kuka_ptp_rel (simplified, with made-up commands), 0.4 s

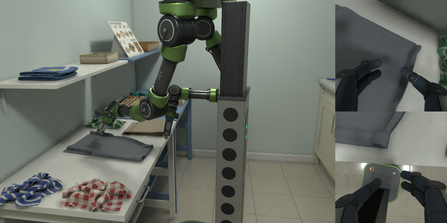R joints -13 -36 129 42 -86 82, 254 -102 878, 19 7 -98, 28 -96 -2, 36, tips 0 -27 145, 12 26 147, -12 26 147. L joints -28 20 64 36 -26 103, 673 -88 869, 59 -5 -80, 28 -92 26, 36, tips 0 27 145, 12 -26 146, -12 -26 147. Torso joints 698. Base. Camera -269 1336 1451, 32 -91 -28, -94 -33 -3

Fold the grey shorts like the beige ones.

R: PTP_REL {A1 -0.12, A2 0.27, A3 -0.09, A4 -0.04, A5 -0.11, A6 0.25}
R: GRIP(36.4)
L: PTP_REL {A1 0.11, A2 0.16, A3 -0.33, A4 0.39, A5 0.03, A6 -0.38}
SET_base({forward -69.2, left -37.5, turn_left 8.07})
